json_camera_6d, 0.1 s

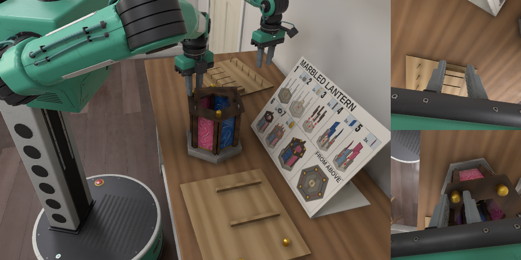R -4 -126 1027, -1 78 62, 83 -34 44, 24. L 248 -244 1179, -2 78 63, -86 30 -41, 33. Base. Camera 740, 1 -78 -63
{"right": {"position": [-0.004, -0.126, 1.027], "rotation": [-0.558, -0.523, 0.644, 0.830, -0.341, 0.442], "gripper": 0.024}, "left": {"position": [0.248, -0.244, 1.179], "rotation": [0.507, 0.551, -0.662, -0.862, 0.305, -0.406], "gripper": 0.033}, "base": [0.000, 0.000, 0.000]}

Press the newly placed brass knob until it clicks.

{"right": {"position": [-0.004, -0.126, 1.026], "rotation": [-0.559, -0.523, 0.644, 0.829, -0.341, 0.443], "gripper": 0.030}, "left": {"position": [0.248, -0.244, 1.179], "rotation": [0.507, 0.552, -0.662, -0.862, 0.305, -0.406], "gripper": 0.033}, "base": [0.000, 0.000, 0.000]}
